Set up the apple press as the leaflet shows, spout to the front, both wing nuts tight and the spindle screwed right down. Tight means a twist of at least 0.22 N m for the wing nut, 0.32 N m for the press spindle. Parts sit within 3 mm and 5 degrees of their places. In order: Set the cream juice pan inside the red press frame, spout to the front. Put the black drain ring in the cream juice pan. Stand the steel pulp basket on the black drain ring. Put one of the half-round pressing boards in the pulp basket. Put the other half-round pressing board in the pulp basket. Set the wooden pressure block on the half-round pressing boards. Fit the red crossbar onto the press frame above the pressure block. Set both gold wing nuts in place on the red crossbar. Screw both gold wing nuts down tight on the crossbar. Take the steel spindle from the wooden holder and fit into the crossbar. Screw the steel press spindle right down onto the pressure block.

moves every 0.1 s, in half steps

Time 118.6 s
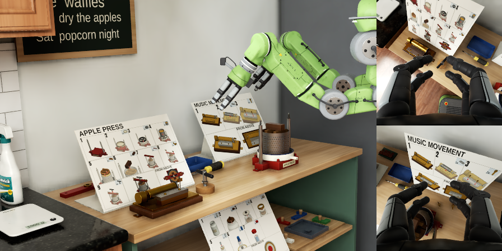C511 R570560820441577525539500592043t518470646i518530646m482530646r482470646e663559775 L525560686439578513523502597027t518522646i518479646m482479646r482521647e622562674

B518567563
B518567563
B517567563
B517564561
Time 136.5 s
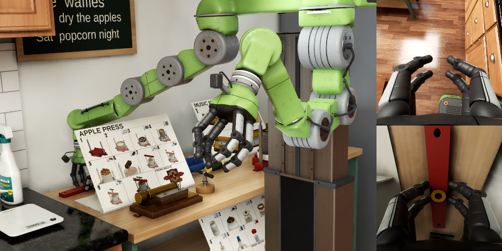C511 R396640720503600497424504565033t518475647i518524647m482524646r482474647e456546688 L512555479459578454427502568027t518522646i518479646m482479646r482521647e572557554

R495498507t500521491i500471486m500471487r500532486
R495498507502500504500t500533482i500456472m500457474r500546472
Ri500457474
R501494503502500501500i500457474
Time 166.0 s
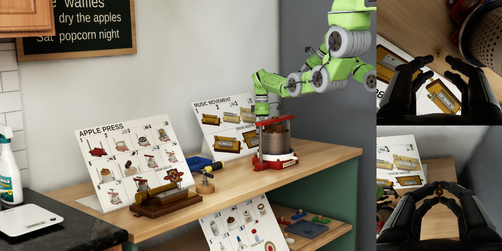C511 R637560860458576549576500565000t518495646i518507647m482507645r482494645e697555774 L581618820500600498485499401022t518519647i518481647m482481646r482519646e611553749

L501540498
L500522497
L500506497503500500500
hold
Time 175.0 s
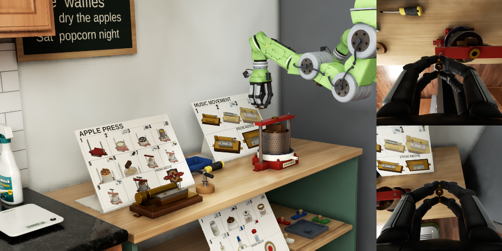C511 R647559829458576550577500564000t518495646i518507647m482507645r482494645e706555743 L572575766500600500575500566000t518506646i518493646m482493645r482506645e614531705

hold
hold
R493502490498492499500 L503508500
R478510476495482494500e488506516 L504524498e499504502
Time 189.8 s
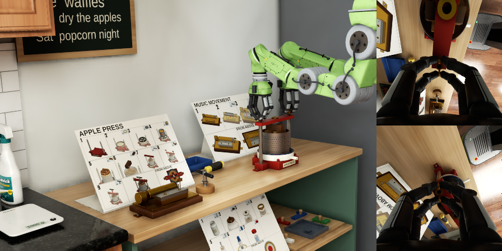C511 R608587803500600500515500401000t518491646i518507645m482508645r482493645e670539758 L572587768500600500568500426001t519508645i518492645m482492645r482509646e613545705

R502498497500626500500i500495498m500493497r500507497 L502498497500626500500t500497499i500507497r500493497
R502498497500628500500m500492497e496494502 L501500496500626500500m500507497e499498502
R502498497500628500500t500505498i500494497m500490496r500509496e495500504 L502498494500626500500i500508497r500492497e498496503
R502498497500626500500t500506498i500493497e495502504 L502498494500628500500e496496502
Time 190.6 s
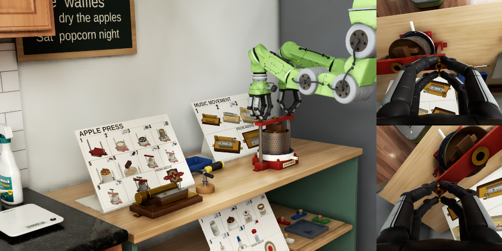C511 R608587803500600500400500507000t518491646i518507645m482509645r482493645e671538758 L572587768501600500413501450001t519508645i518491645m482492645r482509646e613546705

R501498496500628500500t500503498i500496498m500493497e495502504 L501500496500628500500i500504498m500504498r500495498e498498503
R501498496500626500500t500502499r500506498e494502505 L501498496500626500500t500499500i500505498e498492503
R501498496500626500500i500497499e495498504 L501498496502626501500t500497499i500507497m500507497r500493497e498498503
R501498496500628500500t500505498i500494497m500490496r500508496e496498505 L501498496502628501500t500495498i500510496m500509496r500490496e500500500
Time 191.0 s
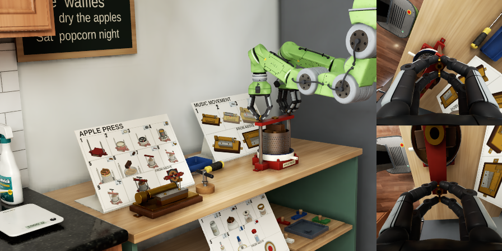C511 R608587803500600500443500582001t518490646i518507645m482509645r482493645e670538758 L572587768501600500407501537001t519508645i518492645m482492645r482509646e613545705

R502498497500628500500i500493497r500509496e498500503 L501500496500628500500i500509496e497500500
R502498497500628500500e498500503 L501500496500628500500i500508497m500508497r500491497e495498506
R501498496500628500500i500494498r500508497e498500503 L501498496500626500500t500497499i500506498m500507498r500492497e496498505
R501498496502628501500t500504498 L501498496502626501500m500506498r500493497
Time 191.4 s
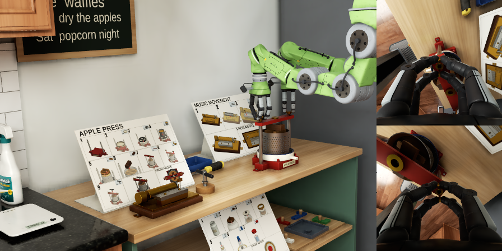C511 R608587803501600499518500598000t518491645i518507645m482509645r482493645e670538758 L572587768501600500461501592000t519508645i518492645m482493645r482509646e613545705

R501498496502626501500m500491496r500507497 L501500496502628501500m500505498r500493497
R502498497500618500500i500495498 L501500496500620500500t500498499i500504498m500504498r500495498
R501498498500576500500t500503499m500492497 L500500497500576500500t500499500i500503499m500503499r500496499
R500498497500532500500 L501498498500530500500i500502499m500501499r500496499
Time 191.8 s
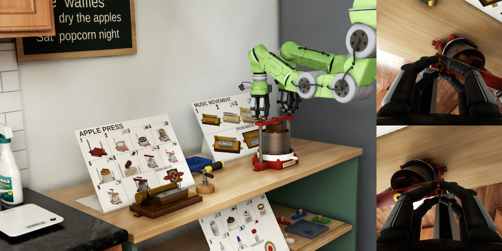C511 R608587803500600499586500552000t518491645i518507645m482509645r482493645e671533758 L572587768500600500543500590001t519509646i518492645m482493645r482509646e613549706

L502498497r500497499
Rr500506497 L502500497500500500500t500499499i500501499
Ri500496498 Lt500500499m500501500r500498499
Rt500503499m500493497r500505498 Lt500501500i500501500m500501500
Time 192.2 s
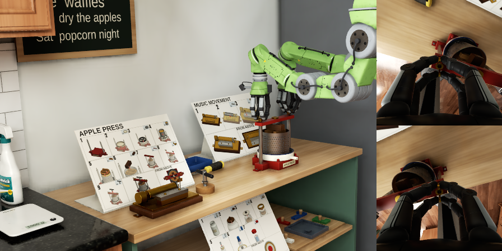C511 R608587803500600499589500547001t518491646i518507645m482509646r482493645e671533758 L572587768500600500548500588003t519510646i518491645m482492646r482510646e612550707

Rt500502499i500498499m500494498r500504498 Lt500499500i500502500r500497499
Rt500501500i500499500m500498500r500501500 Lt500499500i500501500m500501500r500499500
Rt500499500i500501500m500501500r500499500 Lt500499500i500499500m500499500r500501500
Rt500498500m500501500r500499500 Lt500501500i500498500
Rt500498500i500502500m500502500r500498500 Lt500502500i500497500m500498500r500502500
Rt500497500i500502500m500502500r500497500 Lt500503500i500497500m500497500r500503500
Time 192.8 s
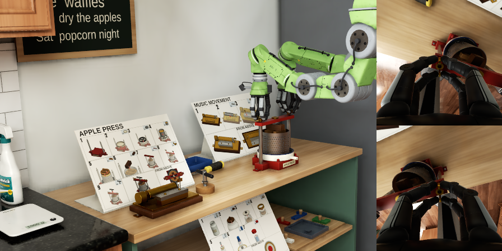C511 R608587802500600499588500547005t518489646i518510646m482512646r482492646e671533758 L572588768500600500548500588005t519511646i518489645m482491646r482511646e612550707

Rt500494500i500507500m500506500r500492500 Lt500506500i500494500m500493500r500507500
Rt500488501i500513501m500511500r500486501 Lt500512500i500488500m500487500r500512500
Rt500489501i500514501m500512500r500486501 Lt500512501i500488501m500486501r500512500
hold
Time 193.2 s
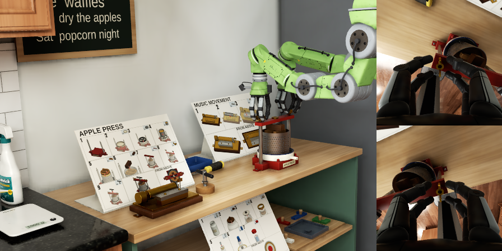C511 R608587802500600500588500547029t518477647i518522647m482522646r482478647e671533758 L572587768500600500548500588028t519523646i518478646m482478646r482523646e612550707

Rt500496500r500494500 Li500495501
Lt500502500
R504498498500492500500i500501500 L501498498500492500500
R504498498500450500500 L501498498500450500500i500499500
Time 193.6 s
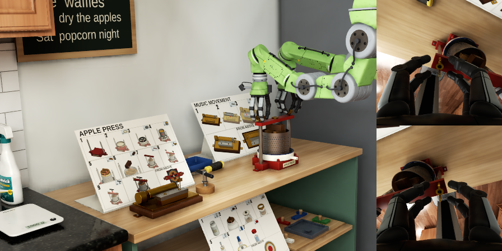C511 R608587802500600499586500551034t518474647i518525647m482525646r482474646e671533758 L572587768500600500543500590034t519525647i518475647m482475647r482525646e612550707

R502500497500404500500 L502498497500404500500
R501500498500378500500 L502498497500378500500
R501498498500374500500 L502498497500374500500e501484498
R501498498502374501500 L502498497500374500500
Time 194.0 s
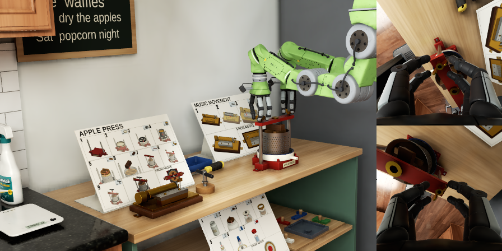C511 R608587803500600500530500595035t518474647i518525647m482525646r482474646e670537758 L572587768501600500472500596035t519525647i518475647m482475647r482525646e613546706

R502498497500374500500 L501498498500374500500
R502498497500374500500 L501496498500374500500
R502500497500374500500 L502500497500374500500
R502500497500372500500 L502500497500374500500
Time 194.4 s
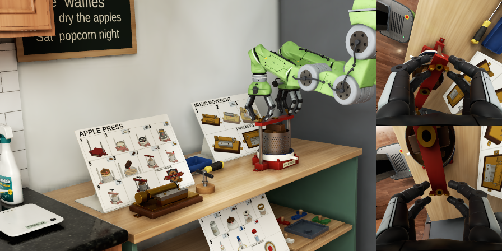C511 R608587802500600500436500577035t518474647i518525647m482525646r482474646e670541758 L572587768500600500404500528035t519525647i518475647m482475647r482525646e614542704

R503498500500372500500 L502498497500372500500
R501498498500374500500e495508506 L501496498500374500500e499480502
R501500498500374500500e496498502 L501498498500374500500e498492503
R502500497500372500500e498494503 L501498498500374500500e496500505
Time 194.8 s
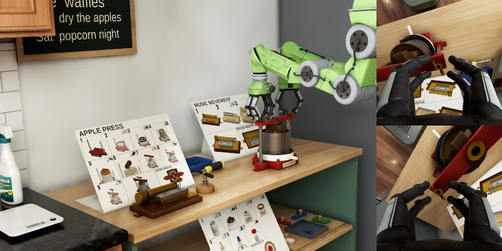C511 R608587802500600500400500508035t518474647i518525647m482525646r482474646e669543758 L572587768500600500412500452035t519525647i518475647m482475647r482525646e614538704

R504498498500374500500e498496503 L502500497500374500500e496500505
R504498498500374500500e496498505 L504498498500374500500e496498505
R501498498500374500500e499498502 L504498498500374500500e496500505
R501500498500372500500e495498504 L501498498500372500500e496500505
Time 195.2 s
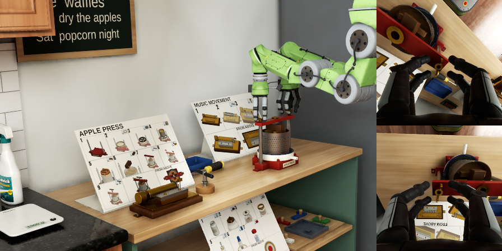C511 R608587802500600500431500427035t518474647i518525647m482525646r482474646e670543758 L572587768500600500483500401035t519525647i518475647m482475647r482525646e615538704

R501498498500374500500e493498502 L501498498500372500500e496498505
R502498497500374500500e496500502 L501498498500372500500e498498503
R502498497500374500500e499500502 L502500497500374500500e498500503
R502498497502372501500e494500501 L502500497500374500500e498500503
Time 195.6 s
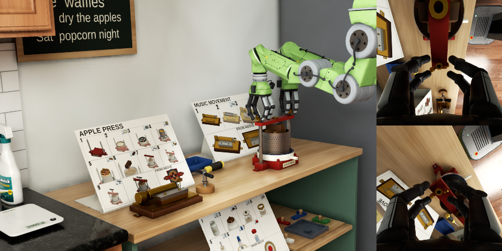C511 R608587802500600500514500401035t518474647i518525647m482525646r482474646e669543759 L572587768500600500567500425035t519525647i518475647m482475647r482525646e614538704

R501498498502372501500e498500503 L502498497502374501500e498500503
R501498498500372500500e499500504 L502498497502372501500e498500503
R504498498500374500500e494498505 L502498497500372500500e498500503
R502498497500374500500e496500502 L501498498500372500500e496498505
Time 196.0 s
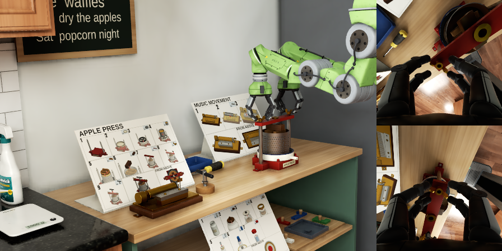C511 R608587802500600500591500459035t518474647i518525647m482525646r482474646e669543759 L572587768500600499599500517035t519525647i518475647m482475647r482525646e614538704

R501498498500374500500e496498502 L501498498500374500500e496500505
R501498498500372500500 L501500498500374500500
R502498497500380500500 L502498497500382500500
R502498497502424501500 L502498497502424501500
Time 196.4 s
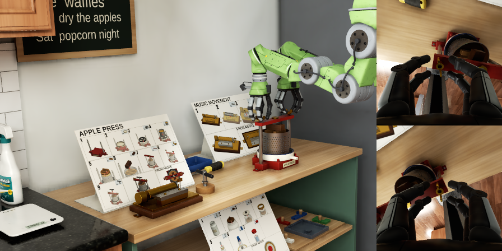C511 R608587802501600499594500534035t518474647i518525647m482525646r482474646e668546759 L572587768501600500559500580035t519525647i518475647m482475647r482525646e614535704

R503500500502470501500 L501498498502468501500
L502500497500494500500
Le493520510
Re498496503 Le494522508
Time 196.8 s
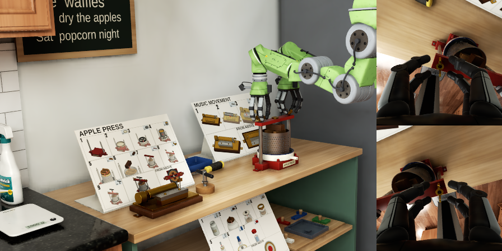C511 R608587803500600500588500547035t518474647i518525647m482525646r482474646e667551760 L572587768500600500548500588035t519525647i518475647m482475647r482525646e614535703

hold
L501498498
Rt500503500i500497500m500498500r500502500 Lt500497500i500503500m500503500r500498500
Rt500509500i500491500m500492500r500508500 Lt500492500i500508500m500508500r500492500
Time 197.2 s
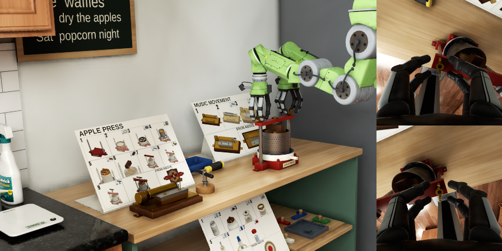C511 R608587803500600500589500546034t518475647i518525647m482525646r482474646e667550760 L572587768500600500548500588034t519525647i518475647m482475647r482525646e614537704

Rt500512500i500488500m500489500r500512500 Lt500488500i500512500m500512500r500488500
Rt500512500i500488500m500489500r500512500 Lt500488500i500512500m500512500r500488500
Rt500505500i500494500m500495500r500507500 Lt500496498i500506498m500506498r500495498
Rt500504500i500495500m500495500r500505500 Lt500485493i500522490m500522490r500479490
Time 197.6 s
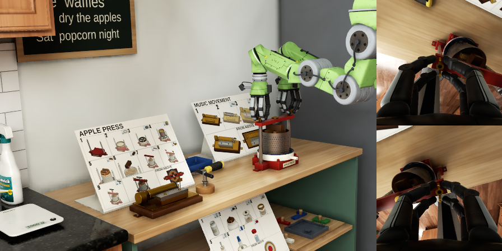C511 R608587802500600500589500546009t518488647i518513647m482514646r482487647e667550760 L572587768500600500548500588009t519512646i518488646m482488646r482513645e614537704

Rt500503499i500495498m500496499r500504499 Lt500498500i500503500m500502500r500497500
Rt500509496i500487494m500488495r500512495 Lt500492498i500512496m500512496r500488496
Rt500501499i500498499m500499499r500502499 L502498497t500482490i500526485m500525485r500472484
Rt500505498i500494498m500493498r500506498 Lt500474483i500536473m500536473r500462473
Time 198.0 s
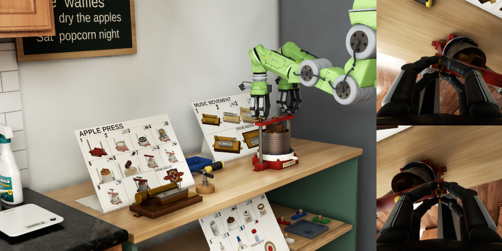C511 R608587803500600500589500546001t518491646i518507645m482509645r482492645e667551760 L572587768500600500548500588000t519508645i518493644m482494644r482509645e614537704

Rt500509497i500489496m500489496r500509496 Lt500479487i500529480m500529480r500469479
Rt500512495i500484493m500484493r500514494 Lt500483490i500525484m500525485r500474484
R502496497500508500500t500510495i500486493m500486493r500512494 L502498497500508500500t500485492i500523487m500522487r500476486
R502496497500550500500t500507496i500490495m500490495r500509496 L502498497500550500500i500522487m500521488r500477487
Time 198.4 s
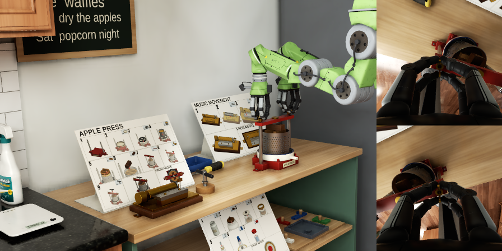C511 R608587803500600500589500545000t518492646i518507645m482509645r482493645e668550760 L572587768500600500549500587000t519507644i518494644m482494644r482508644e614537704

R502496497500596500500t500505498i500493497m500493497r500505498 L502498497500596500500t500486492i500521488
R502496497500620500500t500504499i500495498m500495498r500504499 L502498497500622500500t500486493m500520489r500478488
R502496497500626500500 L502498497500626500500t500487493i500520488
R502498497500626500500r500503498 L502498497500626500500i500520489m500519489r500479488
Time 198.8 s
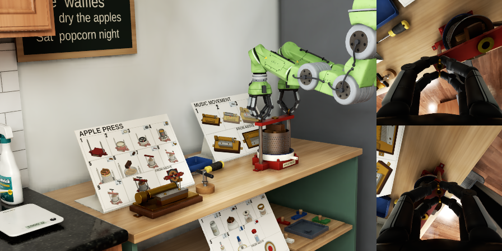C511 R608587803500600500596500471000t518491646i518507645m482509646r482493645e669546759 L572587768500600500596500529000t519508644i518493644m482494644r482508644e614541704

R502498497502626501500t500504499i500497499m500496499r500502499 L502498497500628500500
R502498497502626501500t500502499i500499500m500498500r500500499 L504498495500628500500m500519490r500480489
R502498497500628500500i500499500m500499500r500499501 L504498495500628500500
R502498497500628500500t500501499i500500499 L504500495500626500500
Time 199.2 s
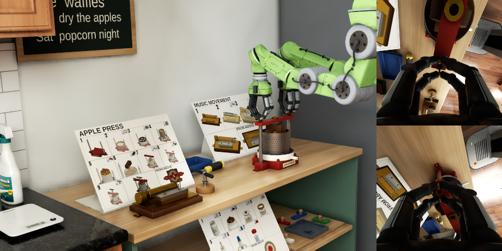C511 R608587803500600500526500404001t518490646i518508646m482510646r482492645e670541758 L572587768500600500575500434000t519507644i518493644m482494644r482508644e614545705

R502498497500628500500i500501500m500500499r500499501e499482502 L502498494500626500500t500488494i500519489e496508502
R502498497500626500500r500499500 L502498494500626500500
R502498497500626500500i500499500e495494504 L502500494500628500500e496498502
R501498496500626500500t500504498i500495498m500495498r500503498e498496503 L502498494500628500500
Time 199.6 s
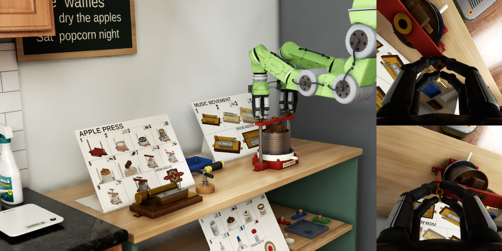C511 R608587803500600500441500419002t518490646i518508646m482511646r482491646e671538758 L572587768500600500495500400000t519507644i518493644m482494644r482508644e613546705

R501498496500628500500t500506498i500492497m500492497r500507497e495502504 L502498494500626500500t500489494i500519490m500518490r500481490e496496502
R501498496500628500500t500507497i500492496m500491496r500508496e495502504 L501498496500626500500e499494502
R502498497500628500500t500507497i500491496m500491497r500508497e495500504 L501498496500628500500e495492504
R502498497500626500500i500493497m500492497r500506498e496496505 L502498494500626500500e495500504
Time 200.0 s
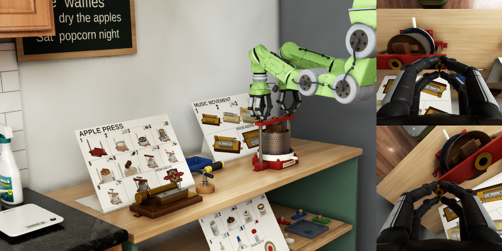C511 R608587803500600500400500496000t518491646i518507645m482509645r482493645e670538758 L572587768500600501419500441000t519507644i518493644m482494644r482508644e613546705

R502496497500626500500t500506497m500493497r500505498e495498504 L501500496500626500500e496498505
R502496497500628500500t500505498i500494498m500494498e495500504 L501500496499628502500e495498504
R501498496500628500500m500495498r500504498e496498502 L501498496499628502500e499500504
R501498496500628500500i500495498r500503499e496498502 L501498496500628500500e498500503
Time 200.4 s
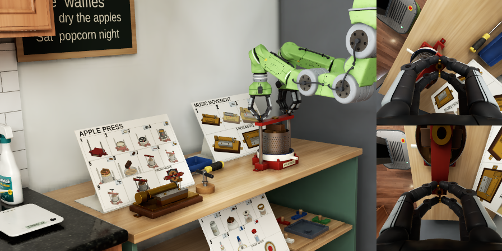C511 R608587803500600500434500575000t518491646i518507646m482510645r482493645e670538758 L572588768500600500404500526000t519507644i518493644m482494644r482508644e613546705

R502498497500626500500t500504498m500495498e496500502 L501498496500626500500e495498504
R502498497500626500500i500496498m500496498r500502499e498500503 L501498496500626500500e498500503
R501498496501626498500e496498502 L501498496500626500500t500488494i500520489m500519490r500480489e499500504
R501498496501628498500t500503499m500496499e496500502 L501498496500628500500e499500502
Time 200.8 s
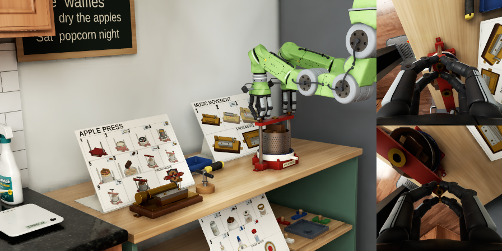C511 R608587803500600499507501600000t518491646i518507645m482510645r482493645e670538758 L572588768500600500450501587000t519508644i518493644m482494644r482508644e613546705

R502498497502628501500t500504498i500495498m500494498r500503499 L501498496500628500500
R502498497502628501500t500506498i500493497m500492497r500505498 L501498496500628500500
R502498497500618500500m500493497 L501498496502618501500
R501498496500578500500 L502498497502576501500
